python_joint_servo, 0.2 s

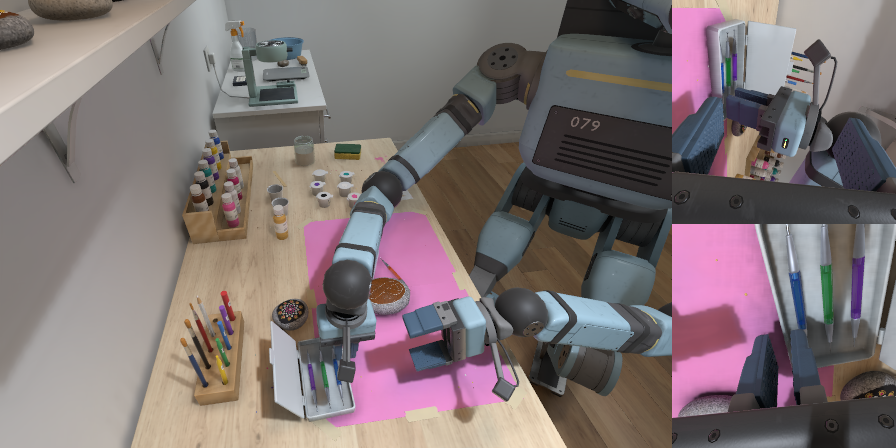R joints 54 20 -39 67 41 -104 158, 744 -269 798, 2 -3 -100, 73 -68 4, 15. L joints 38 -5 -42 80 -163 34 -84, 710 -149 880, 72 -66 -21, 16 -14 98, 94. Torso joints 194. Camera 1045 -39 1397, -61 -49 -63, -61 79 -3
right.servo_j([0.939, 0.352, -0.684, 1.176, 0.718, -1.814, 2.750])
right.gripper.move(0.015)
left.servo_j([0.658, -0.090, -0.731, 1.401, -2.852, 0.585, -1.469])
left.gripper.move(0.094)
torso.move(0.194)

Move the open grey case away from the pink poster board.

right.servo_j([0.937, 0.351, -0.679, 1.174, 0.722, -1.811, 2.748])
right.gripper.move(0.011)
left.servo_j([0.659, -0.090, -0.732, 1.398, -2.850, 0.583, -1.470])
